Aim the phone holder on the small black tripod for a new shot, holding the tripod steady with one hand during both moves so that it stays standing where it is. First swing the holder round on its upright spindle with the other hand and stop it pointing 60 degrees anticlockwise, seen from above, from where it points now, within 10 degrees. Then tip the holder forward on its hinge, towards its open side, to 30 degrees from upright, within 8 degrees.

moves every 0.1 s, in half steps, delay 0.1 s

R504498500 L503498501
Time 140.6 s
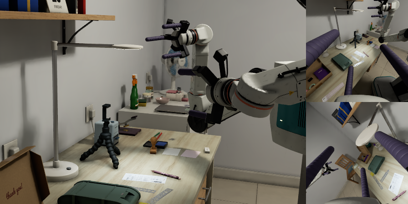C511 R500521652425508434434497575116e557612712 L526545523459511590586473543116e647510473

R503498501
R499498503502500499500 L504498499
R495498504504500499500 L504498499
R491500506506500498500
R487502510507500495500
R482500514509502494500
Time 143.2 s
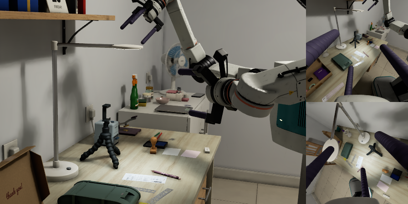C511 R473514686440568458432484571116e558555732 L526545523459511590586473543116e647509473

R502480514505502496500
R503484512505502496500
R504486511
R505488507504500499500
R504492505
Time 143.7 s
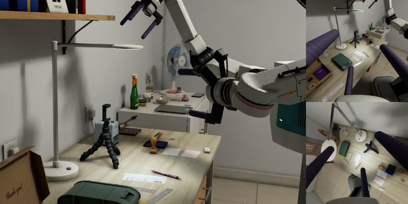C511 R473510690443573462432484572116e559546732 L526545523459511590586473543116e647509473

hold
hold
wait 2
R506496498
R508494499
R508494499
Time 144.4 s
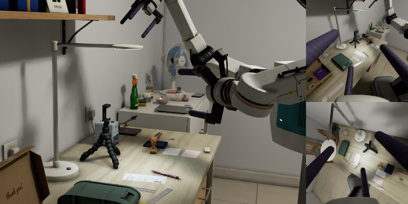C511 R473509691443574463432483571116e559545732 L526545523459511590586473543116e647509473

hold
hold
hold
R504502499 L504502499
R504508499e502506499 L504510499e496514500
R504518499e502516499 L504520499e496526501
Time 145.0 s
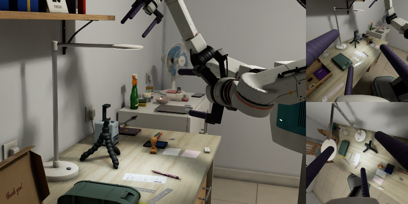C511 R473509691443574463432483571116e559545732 L526545523459511590586473543116e647510473

R504526500e502526499 L502528499e496534501
R504534500e500534500 L503534501e496538500
R504542499e498542501 L504542500e495542498
R504548499e497548499 L504546499e495544498
R504544499e497544499 L504544499e494544500
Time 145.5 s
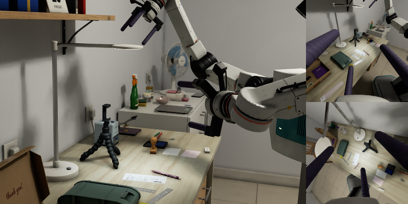C511 R473518691443574463432484571116e560554732 L527555523459511590586473543116e647518472

R504540500e499542498 L504542499e494544500
R504538500e500538500 L504540500e496544500
R504538499e500538500 L503538501e496542500
R504538499e499538498 L502540499e494542500
R504538500e499536498 L504538499e496542501
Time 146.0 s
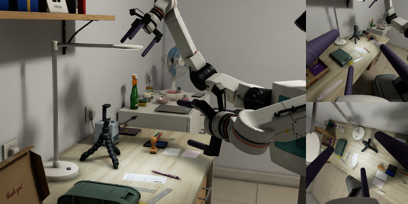C511 R473531691443574463432483571116e559566732 L527567523459511590586473543116e647530472

R504542500e500542500 L504542499e496544500
R504538499e499540498 L504540499e496542500
R504536499e499536498 L502538499e496542500
R504538499e499538498 L502538499e496542500
R504536500e499538498 L504538499e496540500
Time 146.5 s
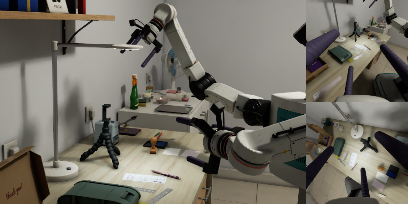C511 R473542691443574463432483571116e559578732 L526578523459511590586473543116e647542472

R503536501e500536500 L504536499e496540501
R504536499e500536500 L503536501e496542501
R504538499e500538500 L503540501e496544500
R504540499e500540500 L504540499e496542500
R504538499e499540498 L504538499e496542500
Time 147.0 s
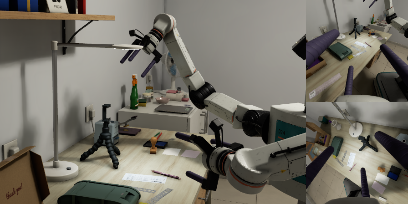C511 R473553691443574463432483571116e559589732 L526590523459511590586473543116e647553472

R504536500e499538498 L502536499e496542501
R503538501e499536498 L502538499e496542501
R502540499e500540500 L504542499e496544500
R504540499e500540500 L504540500e497544499
R504538499e499540498 L502538499e497544499
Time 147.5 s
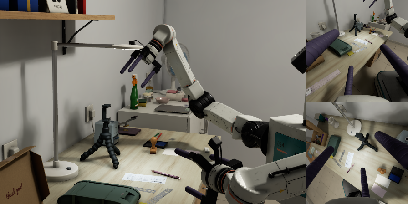C511 R473565691443574463432483571116e559600732 L526601523459511590586473543116e647564472

R504536500e499536498 L502536499e496542501
R503532501e502530499 L504532499e497540503
R504522499e501522497 L504524500e499534503
R504512499 L502516499e498522501
L502506499
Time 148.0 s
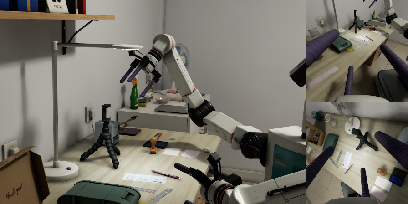C511 R473575691443574463432483571116e560610732 L527611523459511590586473543116e647575473

hold
R504500500
hold
hold
R501498497 L498502516497500503500
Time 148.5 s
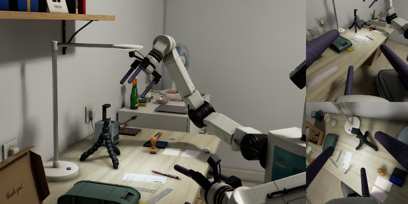C511 R473575691443574463432484571116e560611732 L527611523459511590586473543116e647576473

R496500495501500497494 L493504537494498507491
R491502493503500497500 L484506567491496510500
R488502492505502496489 L477510587487496512485
R487502490506502498500e493482492 L472512597486496514500
R487502490506500498495e490486491 L473512599484494515494
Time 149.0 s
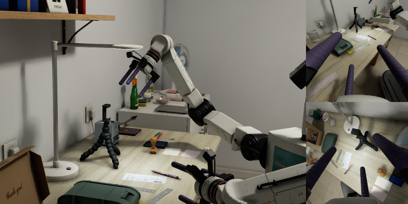C511 R471576690445576465432484571105e560607731 L523613536456515589587482546100e644573476

R487502490505500496500 L472516597484494515500
R487502490505500496496 L471516598484494515494
R487502490505500496500 L470516596486494514500
R485502491504500499495 L467516595486494514493
R487502490504500499500 L467518595484494515500e444502533
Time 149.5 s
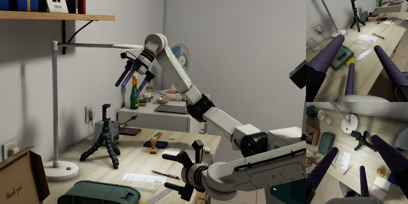C511 R467577687448580469431483571096e558602729 L514618564450520584586501551088e633569483

R487504490505502496496 L465518596485494517494e442508532
R487502490505502496500 L465520594485494517500e438520527
R487502490506500498495 L464520592486494514493
R487504490506500498500 L461520591486494514500
R487504490505500496495 L461520589485494517494
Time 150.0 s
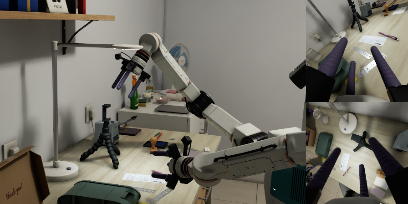C511 R463579685451582472431482570083e557597726 L504623588444525579583519553070e617572491

R490504491505500496500 L464520581486494514500
R491504493504500499500 L466518572490496513500
R491504493504500499496 L466518572490496513496e430606513
R490504491504500499500 L458520577486494514500e427604534
R488506492506502498497 L452522584487494516500e428588557
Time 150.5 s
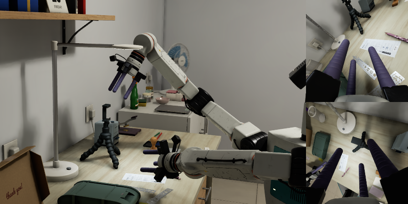C511 R459581683453585476430482569073e555593723 L494630611438527574578535552058e598592495

R489508494505502496500 L453524586490494513500e434572572
R490508491503500497500 L451526587495496509500e442556582
R490508491502500499500 L450526585
R491510493502500499500 L449526581
R491508495 L450526574501498502500
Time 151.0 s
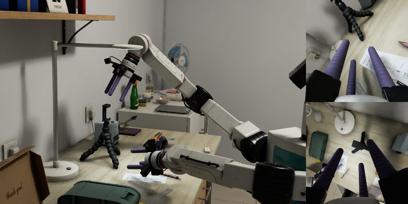C511 R454584680456588480430481569070e553590721 L479638637434528569572548550058e582608515

R495506493 L459522558
R498504494 L472512537
R501502497 L483504518
L493500505
hold
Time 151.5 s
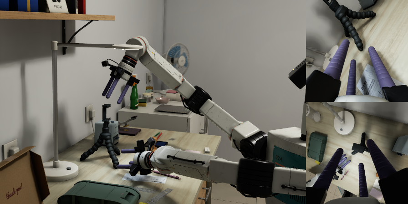C511 R452586679456588480430481569070e552590720 L469644651433527569572548550058e576611533

L502496499
hold
R502498499 L499500503500500500487
R499504498 L493506509
R496512495 L486512519
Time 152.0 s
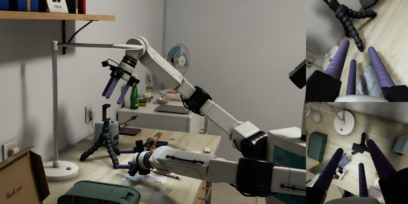C511 R452586679456588480430481569070e552591720 L468644652433527569572548551048e576611534

R491522493 L478518526500502500500
R489524494 L477516524
R492518497 L484506515e500494543
R499508496 L494502507e498508522
R500506494 L500500504e494520513
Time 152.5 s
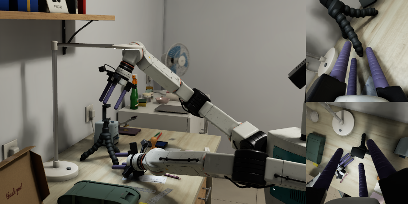C511 R449592678456588480430481569070e551593720 L463648657434528570572548550045e575609546

R498506494501500502500 L501500508e497526508
R497508497 L499502507e496534506
R497508499 L500502506e494546502
R497512497 L501500508e496566500
R494514496 L500500504e494576502
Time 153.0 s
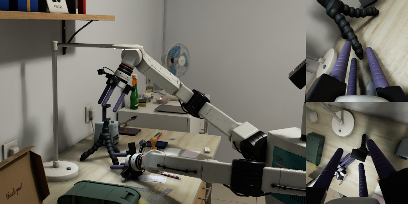C511 R448595677456588480430480569070e551595721 L461649659434528570572548550045e574616547

R496510495 L499500498500500500500e498552505
R499506496 Le500524504
hold
hold
hold
L504498500500500500479
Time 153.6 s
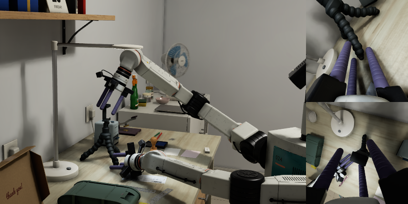C511 R446598677456588480430480569070e550596721 L460649660434528570572548550045e574627547

hold
hold
hold
hold
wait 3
L508496499
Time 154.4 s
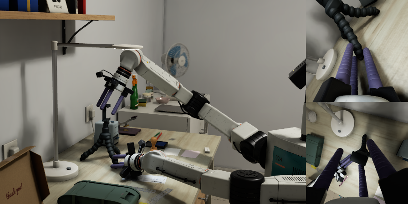C511 R446598677456588480430480569070e550596721 L460649660434528570572548550031e574627547

L510494498
hold
hold
hold
R504498499500500500460
R504498499500500500460
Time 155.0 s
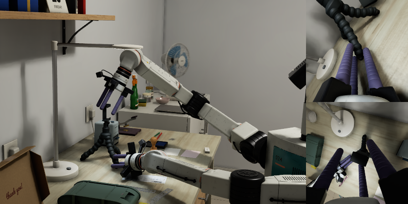C511 R446598677456588480430480569070e550596721 L461649660434528570572548550031e574626546

R503498501500500500460
R503496501500500500464
hold
hold
R504496499
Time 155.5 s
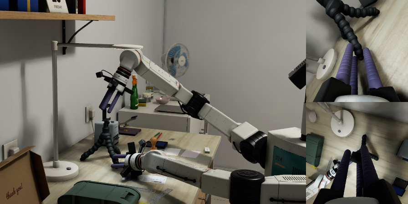C511 R446598677456588480430481569031e550596721 L461649660434528570572548550031e574626546

hold
hold
R504496499498494501500
R504496499498486501500
R506496498500478500500
R505496496501472502500
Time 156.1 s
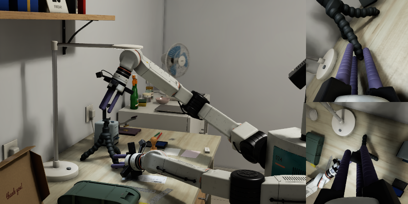C511 R446598677457587478427481566031e550596721 L461649660434528570572548550031e574626546

R507496495500468500500
R506496498500468500500
R507498497500468500500
R507498497500468500500
R506496498500468500500
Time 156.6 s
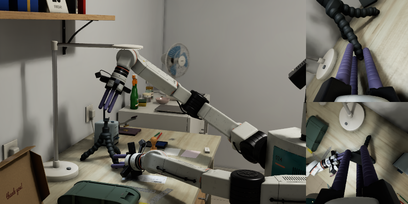C511 R447598676465587466411481542031e549595720 L461649660434528570572548550031e574626546

R506496500500468500500
R506498500501468502500
R508498499501470502500
R506496500502470499500e479492474
R506496498502468499500
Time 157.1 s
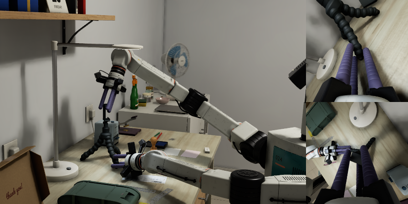C511 R448598676477587457403480513031e547592716 L461649660434528570572548550031e574626546

R507498497501468502500
R508498499501468502500
R506498500500470500500
R504496500500474500500
R504498500501482502500
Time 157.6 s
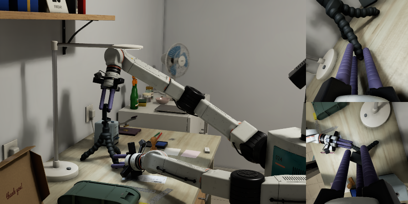C511 R449598676491587452403480483031e543588709 L461649660434528570572548550031e574626546

R504498500501490502500
hold
hold
hold
R504498500497500503500
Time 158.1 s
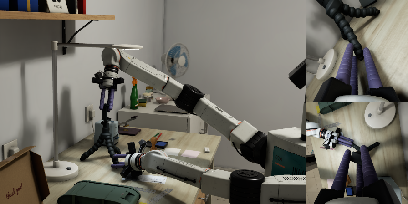C511 R450598676495587451405480475031e541586706 L461649660434528570572548550031e574626546

R506498504493500509500
R509498507487500516500
R513498510480500521500
R515498511477500522500
R515500511477498522500
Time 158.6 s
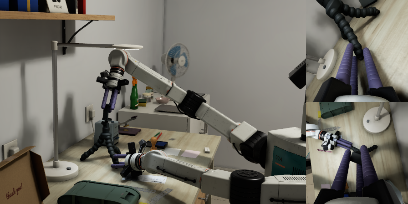C511 R451598678484580442409466478031e546594716 L461649660434528570572548549031e574626546

R515502509479498522500
R515502509480500521500
R515502509480500519500
R512502508481500518500
R510502504487500512500
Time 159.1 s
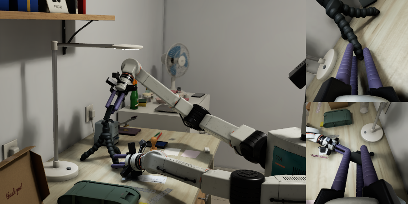C511 R454598681469562428418444487031e554614729 L461649660434528570572548549031e574626546

R507502501494498507500
R504500500497498503500
hold
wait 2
R504500499500500500539
hold
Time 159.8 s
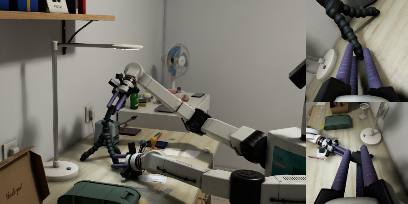C511 R455599681466556424421439489031e557620731 L461649660434528570572548549031e574626546

hold
hold
hold
hold
R505494502
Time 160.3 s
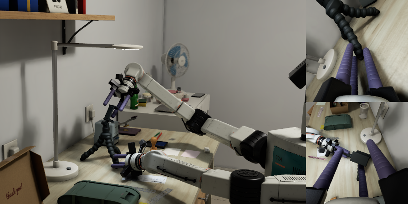C511 R455599681467556424421439490070e557620731 L461649660434528570572548549031e574626546

R507490508
R512482519 L504498500500500500514
R518472529
R524464538
R531458544
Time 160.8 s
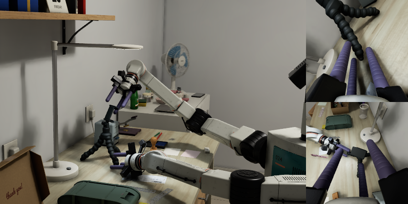C511 R458595687466556424421439490070e557620731 L461649660434528570572548549045e574626546

R535454544502500499540 L509496494
R538450541502500499540 L514492488
R541450533500500500540 L525484477
R547452524500500500537 L539474463
R542460518 L548464453
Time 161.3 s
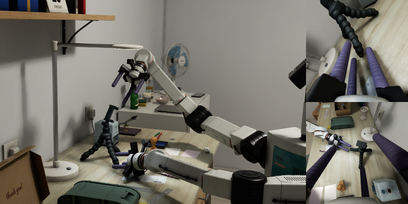C511 R467583698466556424421439490110e557616731 L464647656434528570572548549045e574625541

R531472507 L553452449
R518486501 L554442448500500500540
R508494499 L553436450500500500540
L544442460500502500540
L530458473500502500540
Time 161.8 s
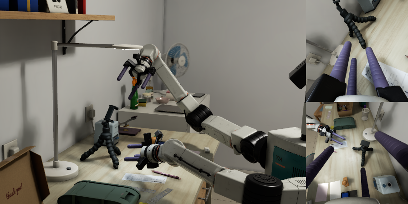C511 R473578699466556424421439490116e558615731 L478632642433527569572548550050e578620520

L516476487499500498540
L507490495499500498531
L504496500500502500500
hold
hold
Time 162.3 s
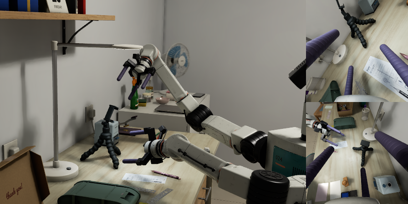C511 R473578699466556424421439490116e558615731 L480628640434528570572548549116e580615516

hold
hold
hold
hold
L502498499
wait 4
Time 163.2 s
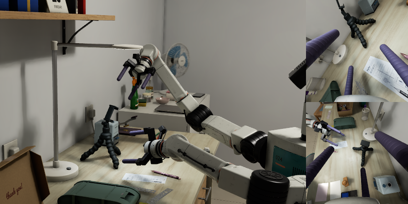C511 R473578699466556424421439490116e558615731 L480628640434528570572548549116e581615516

hold
hold
hold
hold
hold
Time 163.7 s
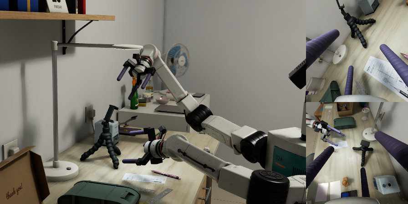C511 R473578699466556424421439490116e558615731 L480628640434528570572548549116e580615516

done
